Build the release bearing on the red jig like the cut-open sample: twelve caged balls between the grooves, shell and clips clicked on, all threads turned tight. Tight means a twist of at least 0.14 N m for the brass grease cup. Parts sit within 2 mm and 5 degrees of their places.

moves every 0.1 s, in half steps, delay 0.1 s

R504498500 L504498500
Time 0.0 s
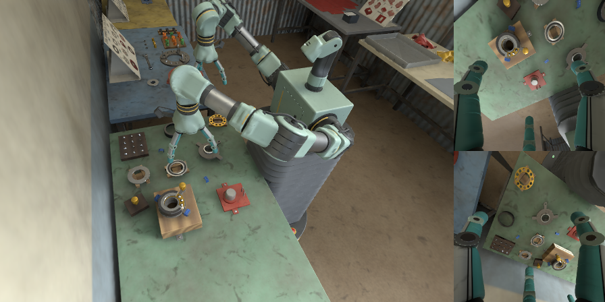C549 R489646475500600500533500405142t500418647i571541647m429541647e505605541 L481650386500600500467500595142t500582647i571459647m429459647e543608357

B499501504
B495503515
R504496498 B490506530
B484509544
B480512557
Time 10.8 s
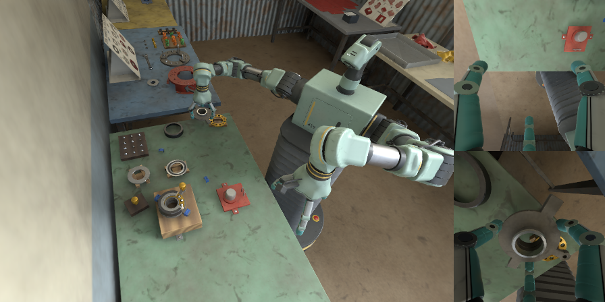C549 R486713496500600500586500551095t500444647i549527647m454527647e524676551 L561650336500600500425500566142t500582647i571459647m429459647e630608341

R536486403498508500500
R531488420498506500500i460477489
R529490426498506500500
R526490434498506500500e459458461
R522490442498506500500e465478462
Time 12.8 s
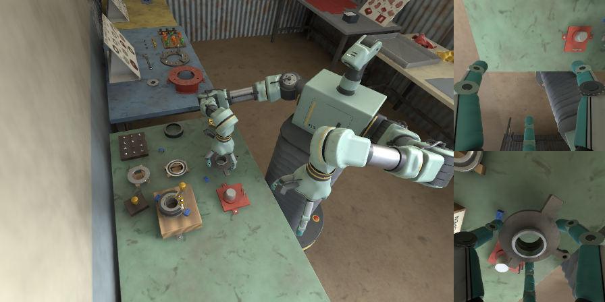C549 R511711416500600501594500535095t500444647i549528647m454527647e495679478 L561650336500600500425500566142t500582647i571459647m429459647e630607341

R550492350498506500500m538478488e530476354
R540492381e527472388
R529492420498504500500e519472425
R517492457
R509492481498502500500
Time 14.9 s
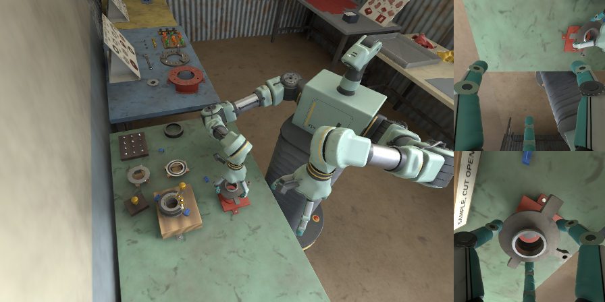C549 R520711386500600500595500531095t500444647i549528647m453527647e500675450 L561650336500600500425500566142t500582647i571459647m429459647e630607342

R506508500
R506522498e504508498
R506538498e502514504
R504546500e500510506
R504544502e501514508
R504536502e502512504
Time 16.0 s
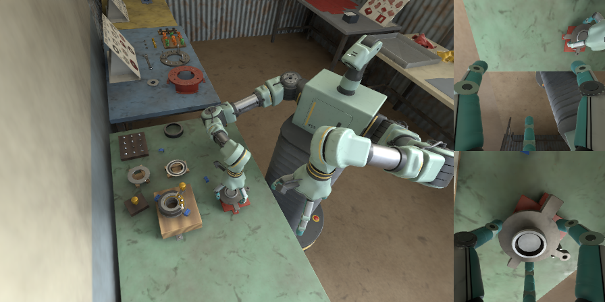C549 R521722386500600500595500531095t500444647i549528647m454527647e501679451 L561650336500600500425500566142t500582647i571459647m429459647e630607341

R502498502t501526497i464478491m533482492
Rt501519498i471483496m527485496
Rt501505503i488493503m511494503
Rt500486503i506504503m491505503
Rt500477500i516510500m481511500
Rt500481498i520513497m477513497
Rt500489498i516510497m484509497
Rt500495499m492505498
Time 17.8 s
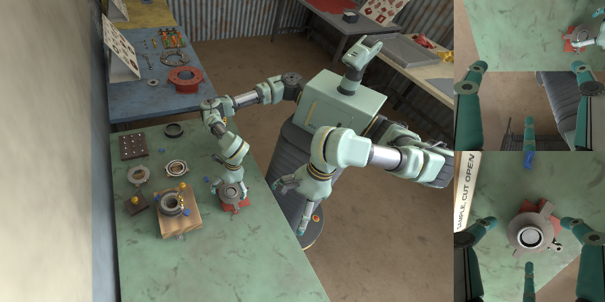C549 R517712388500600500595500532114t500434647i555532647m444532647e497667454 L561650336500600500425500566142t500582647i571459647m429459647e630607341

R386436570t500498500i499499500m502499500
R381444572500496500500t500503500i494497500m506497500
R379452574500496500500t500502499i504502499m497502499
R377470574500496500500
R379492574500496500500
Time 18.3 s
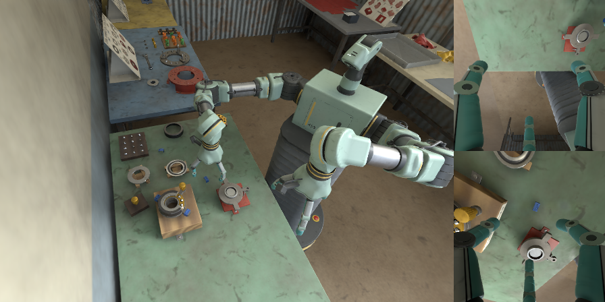C549 R495700400500600500594500534102t500438647i550529647m450529647e492656469 L561650336500600500425500566142t500582647i571459647m429459647e630607341

R383524572500496502500m498501500
R388550570500496502500i501501500
R396570565502496502500
R406578558
R423568547500498502500
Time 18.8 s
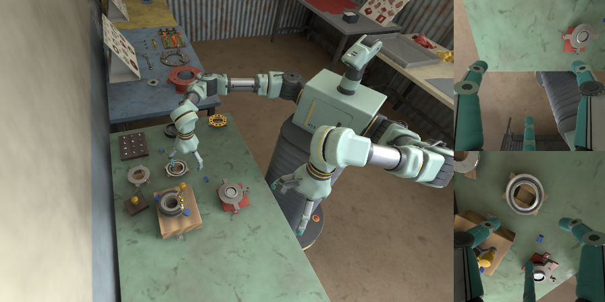C549 R472705413500600500593500537108t500438646i554531646m446531647e491656481 L561650336500600500425500566142t500582647i571459647m429459647e630607341

R442554536500498502500
R465532522
hold
hold
hold
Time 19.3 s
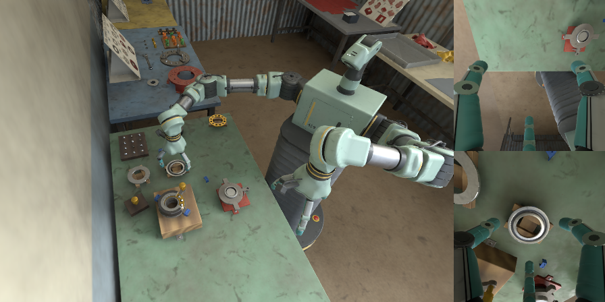C549 R461715420500600500593500538108t500438646i554531646m446531647e491660484 L561650336500600500425500566142t500582647i571459647m429459647e630607341

hold
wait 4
R506496500
hold
hold
R504496500
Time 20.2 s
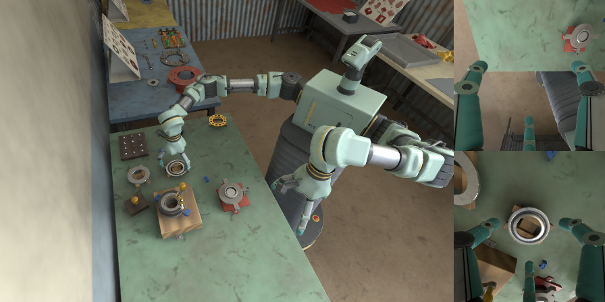C549 R461716420500600500593500538108t500438646i554531646m446531647e491661484 L561650336500600500425500566142t500582647i571459647m429459647e630607341

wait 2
R502508500e501516490
R502522498500498500500
R502540500
R502548500
R502548500
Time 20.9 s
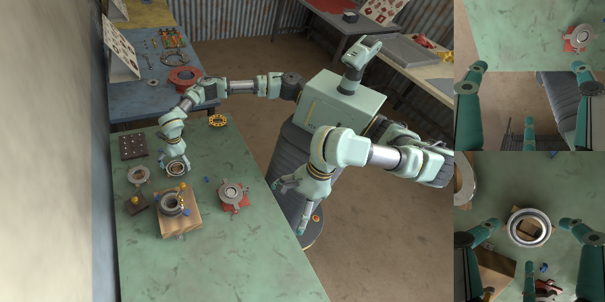C549 R460719420500600500592500538108t500438646i554531646m446531647e491663484 L561650336500600500425500566142t500582647i571459647m429459647e630608341

R502540500
R502526500
hold
hold
hold
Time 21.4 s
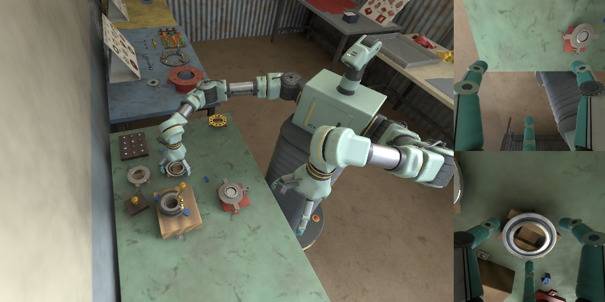C549 R460726420500600500592500539108t500438646i554531646m446531647e492667483 L561650336500600500425500566142t500582647i571459647m429459647e630607341

hold
Rt500505500i496498500m503498500
Ri495497500m504498500
Rm504498500
Rt500502500i495497500m504498500
Ri495497500m504497500
Rt500502500i495497500m504497500
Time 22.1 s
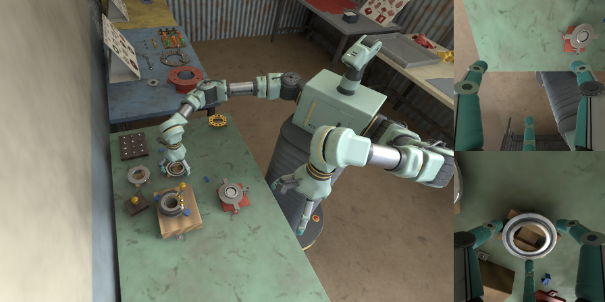C549 R460726420500600500592500539098t500443646i549528646m450529647e492667483 L561650336500600500425500566142t500582647i571459647m429459647e630607341

Rt500503500i499500500m504497500
Rt500503500m504498500
Rt500503500m501500500
Rt500505501i491495500m508496500
Rt500517499i475485496m523487496
Rt500528495i462478489m537479489
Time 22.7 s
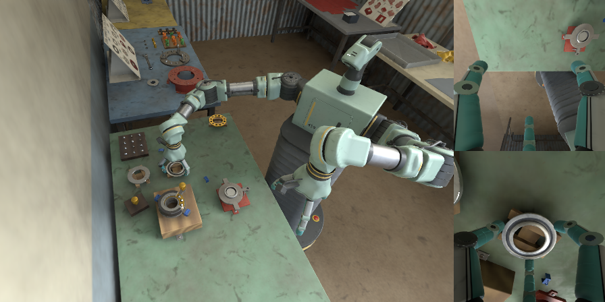C549 R460726420500600500592500539090t500446647i546527647m455526647e492667483 L561650336500600500425500566142t500582647i571459647m429459647e630607341

R504494500t500531493i460477486m539477486
R506478500
R514460495
R537438482
R566428466500502500500m539478487
R593432448
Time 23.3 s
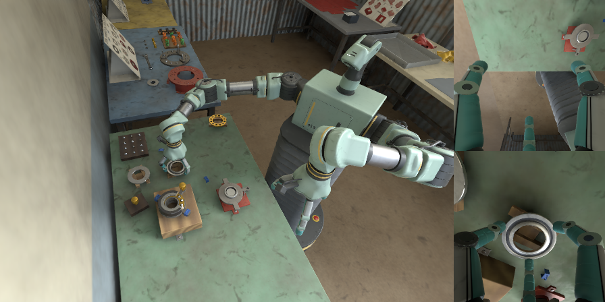C549 R462723419500600500592500539087t500448646i544526647m456525647e492665483 L561650336500600500425500566142t500582647i571459647m429459647e630607341

R612446436500504500500
R624464432500504500500
R630476429500504500500
R632484429500504500500
R631488427500504500500
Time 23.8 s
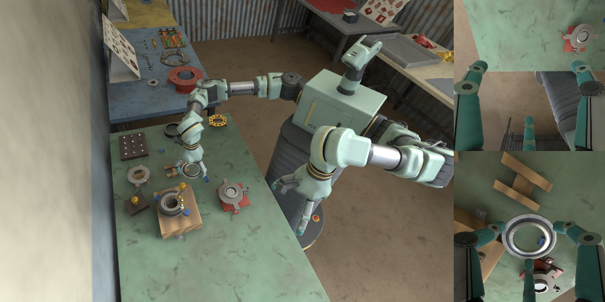C549 R481713408500600500593500537087t500448646i544526647m456525647e492662477 L561650336500600500425500566142t500582647i571459647m429459647e630607341

R633492427500504498500
R631494427500504498500
R628496429500504498500e524524408
R622496434500504500500
R603498445
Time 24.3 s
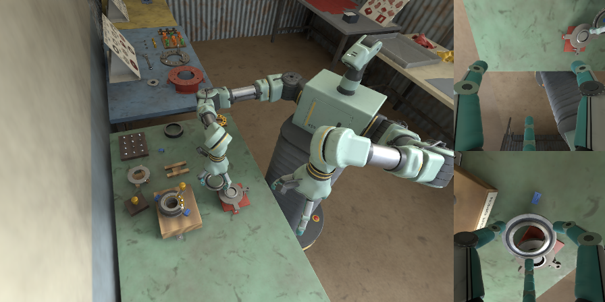C549 R506712394500600500594500534087t500448646i544526647m456525647e494665462 L561650336500600500425500566142t500582647i571459647m429459647e630607341

R579500459
R548500475i461476486m539479486
hold
hold
hold
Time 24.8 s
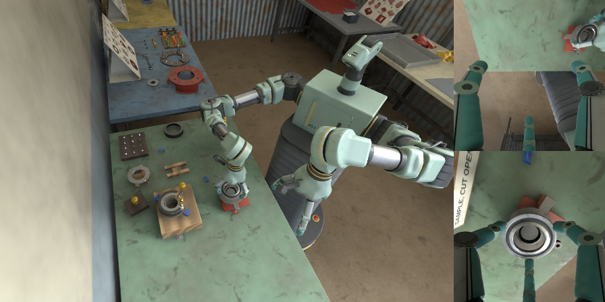C549 R520713386500600500594500533087t500448646i545526647m456525647e498667451 L561650336500600500425500566142t500582647i571459647m429459647e630607341

hold
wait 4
R500496504
hold
hold
R502498502
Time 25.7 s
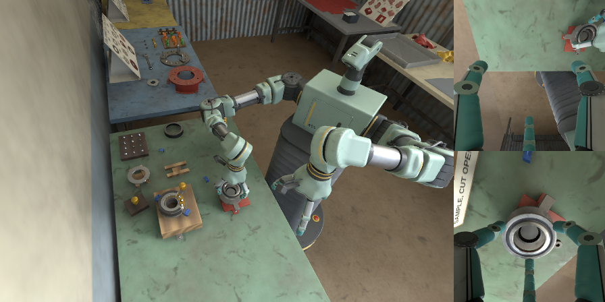C549 R520713386500600500594500533087t500448646i545526647m456526646e498667451 L561650336500600500425500566142t500582647i571459647m429459647e630607341

hold
hold
R502508502
R502520502
R502528502
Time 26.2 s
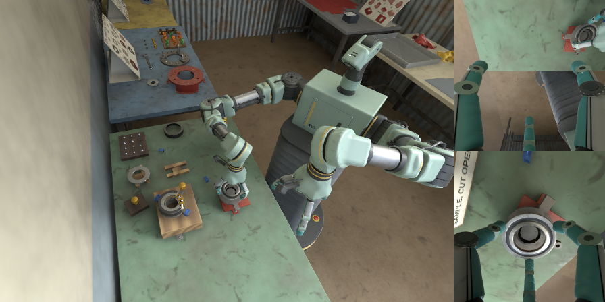C549 R520714386500600500594500533087t500448646i545526647m456526646e498668451 L561650336500600500425500566142t500582647i571459647m429459647e630607341

R502530502
R502520502500502500500
hold
hold
hold
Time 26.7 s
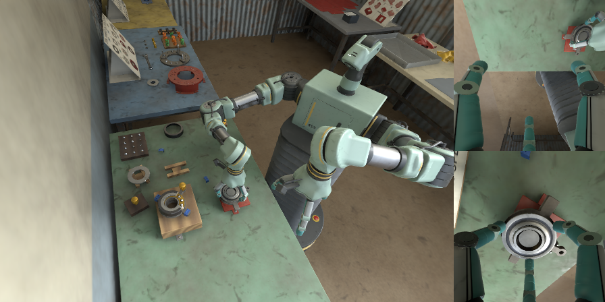C549 R520719386500600500595500532087t500448646i545526647m456525646e499671452 L561650336500600500425500566142t500582647i571459647m429459647e630607341

hold
R502498500t500515498i479488496m521489496
Rt500501500i500500501m500500501
Rt500499500i501501500m499501500
R502498502t500498500i502501500m498501500
Rt500497500i502501500m497501500
Rt500492500i506503500m493504500
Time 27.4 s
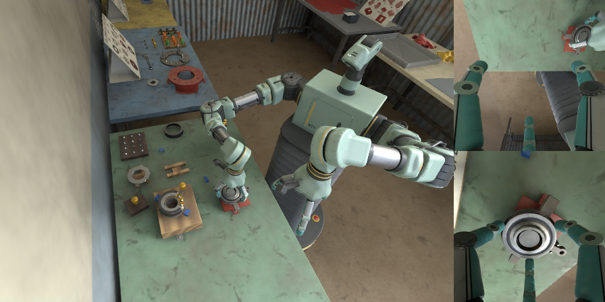C549 R520719386500600500595500532093t500445646i547527647m454527647e499671452 L561650336500600500425500566142t500582647i571459647m429459647e630607341

Rm493504500
Rt500496500
hold
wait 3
R502488502
R500472506
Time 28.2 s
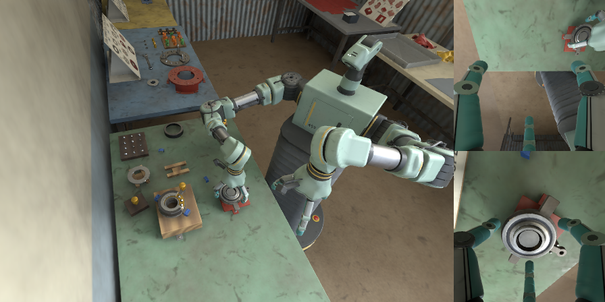C549 R520719386500600500595500532106t500439646i553530647m447531647e499671452 L561650336500600500425500566142t500582647i571459647m429459647e630607341

R500460524
R496456556500504500500
R492464591500506500500
R488476621500508500500
R485486639500508500500
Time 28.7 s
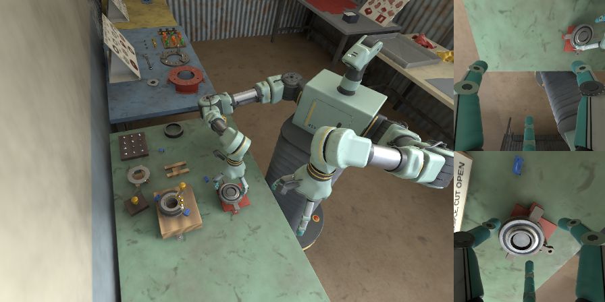C549 R519713394500600500595500530106t500439646i553530647m447531647e496668457 L561650336500600500425500566142t500582647i571459647m429459647e630607341

R484496649500510500500
R484500651500510500500
R484502651500510500500
R486502651502508500500
R486502651502508500500
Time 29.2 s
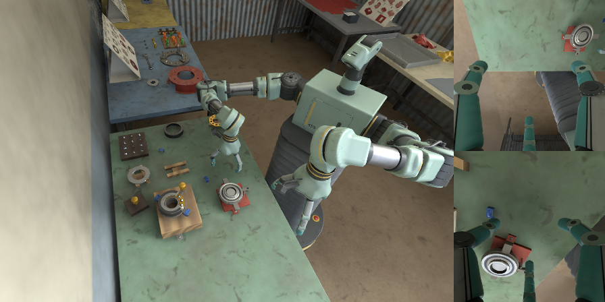C549 R516712422500600499597501524106t500439646i553530647m447531647e492668484 L561650336500600500425500566142t500582647i571459647m429459647e630607341

R486504651502508500500
R486504653502510500500
R486504653502510500500
R486502651502510500500
R486502651500510500500
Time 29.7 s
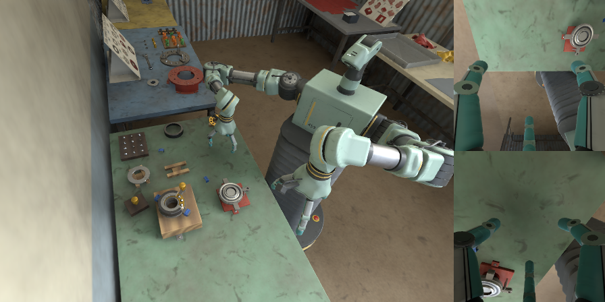C549 R512714452500600500598500519106t500439646i553530647m447531647e498664517 L561650336500600500425500566142t500582647i571459647m429459647e630608341

R486502651500510500500
R486502651500510500500
R486502651500510500500
R488502649500510500500
R488502645500508500500
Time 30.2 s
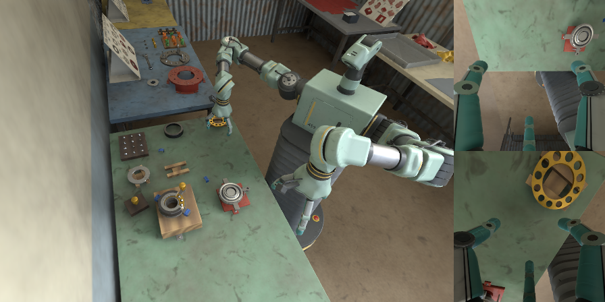C549 R508715480500600500599500512107t500439646i553530647m447531647e517647547 L561650336500600500425500566142t500582647i571459647m429459647e630608341

R489502629500508500500
R491500605
R493500573
R497498540502504502500
hold
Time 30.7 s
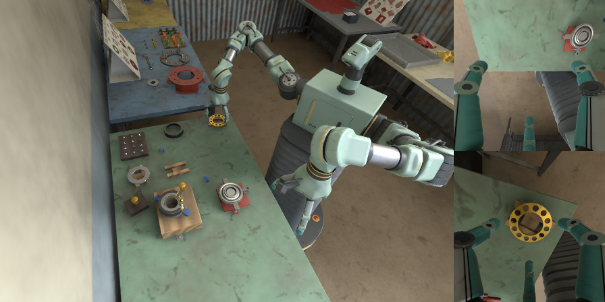C549 R506716502500600499600500508107t500439646i553530647m447531647e537634561 L561650336500600500425500566142t500582647i571459647m429459647e629608341

hold
R504498502500500500500
hold
hold
R502496502
hold
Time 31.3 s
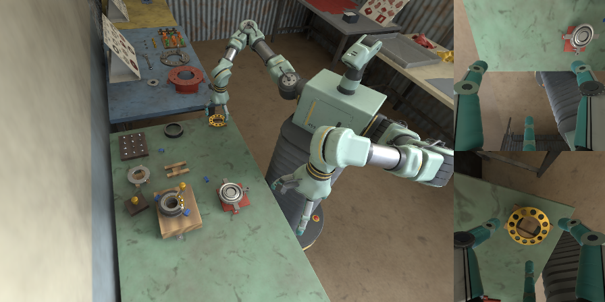C549 R506716503500600500600500507107t500439646i553530647m447531647e539633561 L561650336500600500425500566142t500582647i571459647m429459647e629608341

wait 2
R500510500
R500524500
R500542498
R500552498
R502552500
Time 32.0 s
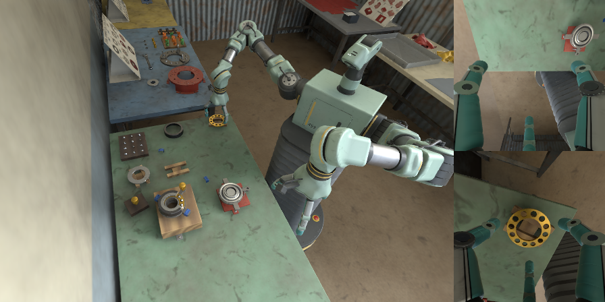C549 R506719503500600500600500507107t500439646i553530647m447531647e537634561 L561650336500600500425500566142t500582647i571459647m429459647e629608341

R502542500
R504526500
R504512500
hold
hold
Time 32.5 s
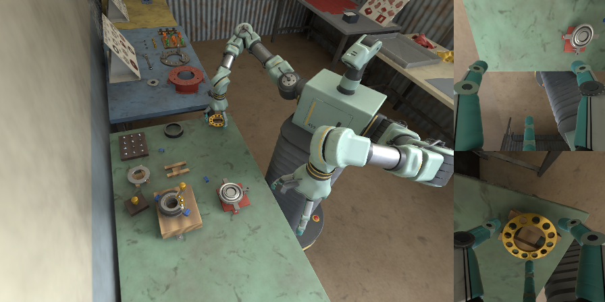C549 R505727503500600500600500507107t500439646i553530647m447531647e534636559 L561650336500600500425500566142t500582647i571459647m429459647e629608341

hold
Rt500508500i497499500m503498500
Rt500509500i496498500m504498500
Rt500506500m504498500
Rt500501500i496498500m504498500
Rt500495500i496498500m504497500
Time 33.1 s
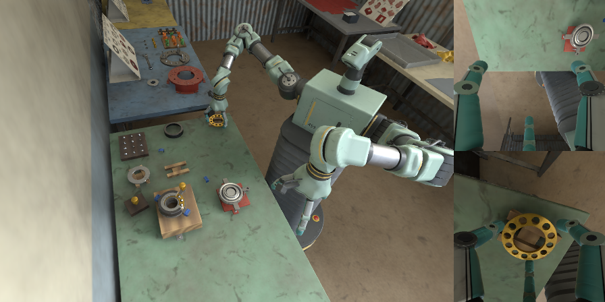C549 R505727503500600500600500507096t500446646i549529647m450529647e534636559 L561650336500600500425500566142t500582647i571459647m429459647e629608341

Rt500495500i496498500m504497500
Ri496498500m504497500
Ri496498500m504498500
Rt500502500i500499500m501500500
Rt500506500i495497500m505497500
Rt500510500i491495499m510495499
Rt500510500i488494499m512493499
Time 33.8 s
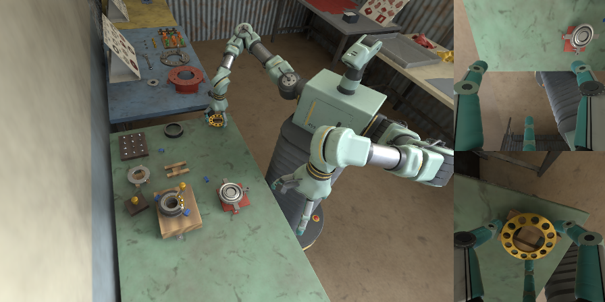C549 R506727503500600500600500507092t500443647i546526647m454526647e534636559 L561650336500600500425500566142t500582647i571459647m429459647e629608341

R502494500i488494499m512494499
R502482496
R503470488500498500500
R507460459500496500500
R513460427500494500500
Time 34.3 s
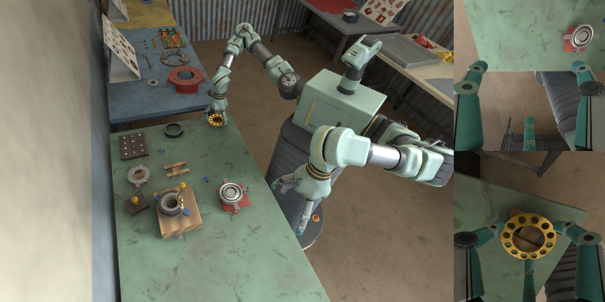C549 R505725502500600500600500508088t500446647i545525647m456525647e534636559 L561650336500600500425500566142t500582647i571459647m429459647e629608341

R517466393500494500500
R519472368500492500500
R521478356500492500500
R522480352500490500500
R522482350500490500500
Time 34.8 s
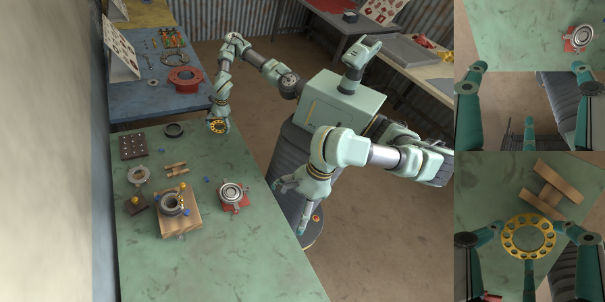C549 R508719481500600500599500512088t500446647i545525647m456525647e521644551 L561650336500600500425500566142t500582647i571459647m429459647e629608341

R522482350500490500500
R522480348498492500500e403590342
R522480348498492500500e417572331
R522480348500492502500e428556326
R524480350500490502500
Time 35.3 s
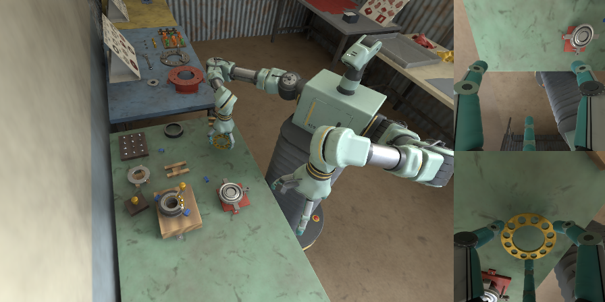C549 R512717452500600500598500518088t500446647i545525647m456525647e501663524 L561650336500600500425500566142t500582647i571459647m429459647e630608342

R524480350500490502500
R524480350500490500500
R522482350498490500500
R522484350498490500500
R522486350498490502500
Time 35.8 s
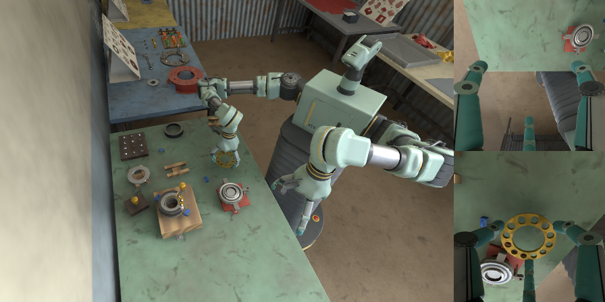C549 R515714423500600500597500525088t500446647i545525647m456525647e492669491 L561650336500600500425500566142t500582647i571459647m429459647e630608342

R522488350500490502500
R522492354500490502500
R521496360500492500500
R518500385498494500500
R514504413498496500500
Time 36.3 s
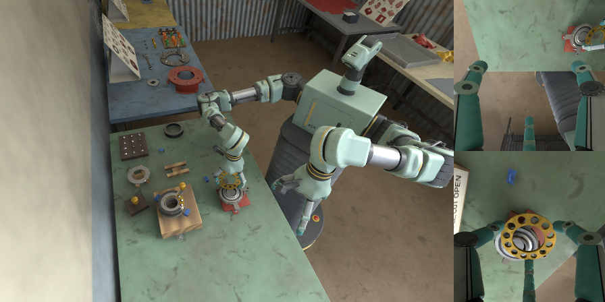C549 R519713395500600501595500531088t500446647i545525647m456525647e495667461 L561650336500600500425500566142t500582647i571459647m429459647e630608342

R511504449
R506502476
hold
hold
hold
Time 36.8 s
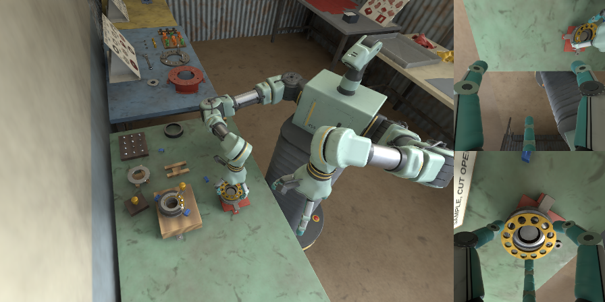C549 R520714386500600500595500532088t500446647i545525647m456525647e498667451 L561650336500600500425500566142t500582647i571459647m429459647e630607342

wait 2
R502506502
R502516504500498500500
R502524504
R502526502
R502518502
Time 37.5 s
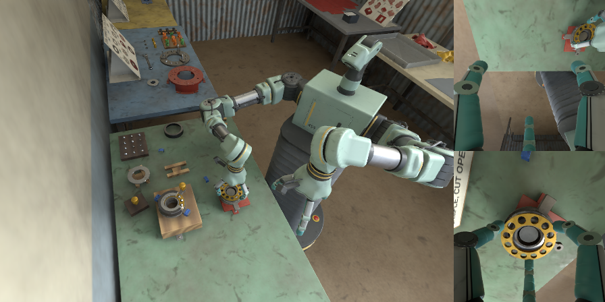C549 R521716386500600500595500532088t500446647i545525647m456525647e498669452 L561650336500600500425500566142t500582647i571459647m429459647e630608342

hold
hold
hold
hold
R502500500t500504500i494497500m506498500
Rt500501500i500500501m500500501
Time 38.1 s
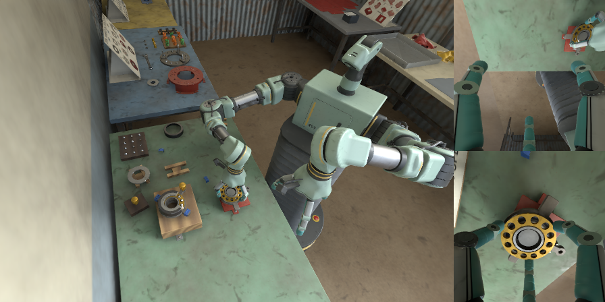C549 R521718386500600500594500533088t500446647i545525647m456525647e498670452 L561650336500600500425500566142t500582647i571459647m429459647e630608342

Rt500498500i501501500m499501500
Rt500497500i502501500m498501500
Rt500496500i503502500m497502500
Rt500494500i506504500m493504500
Rt500497500
hold
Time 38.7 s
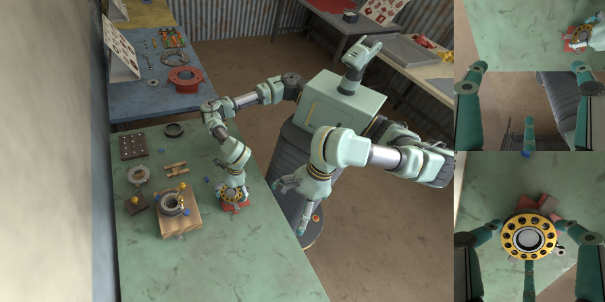C549 R521719386500600500594500533098t500441647i549528647m451528647e498670452 L561650336500600500425500566142t500582647i571459647m429459647e630608342

hold
hold
R502486502
R502466502
R502448502
R502438502
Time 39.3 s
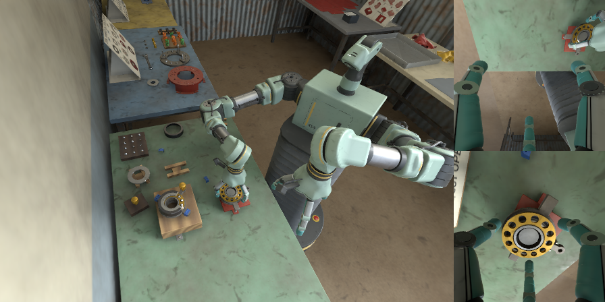C549 R521716386500600500594500533105t500440647i552530647m447530647e498670452 L561650336500600500425500566142t500582647i571459647m429459647e630608342

R502446502
R502462502
hold
hold
hold
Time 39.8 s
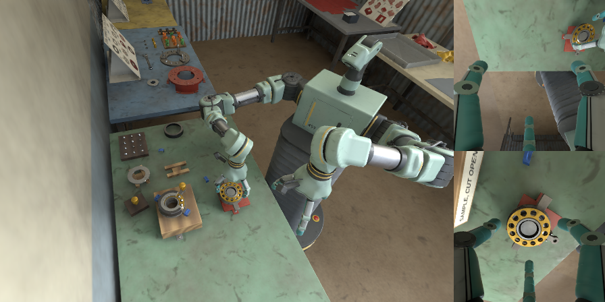C549 R521709386500600500594500533105t500440647i552530647m447530647e498664451 L561650336500600500425500566142t500582647i571459647m429459647e630607342

hold
B500500501
B498496507
B495489520
B492480535
B489473548
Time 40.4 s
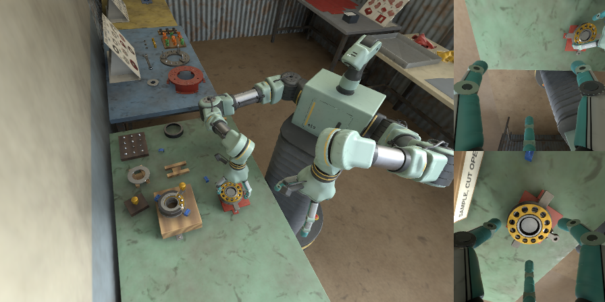C549 R522709384500600500593500536105t500440647i552530647m447530647e497663450 L565651335500600500422500563142t500582647i571459647m429459647e632608343

B487467559
B485462568
B484458575
R500500500 B483456578
B484456578
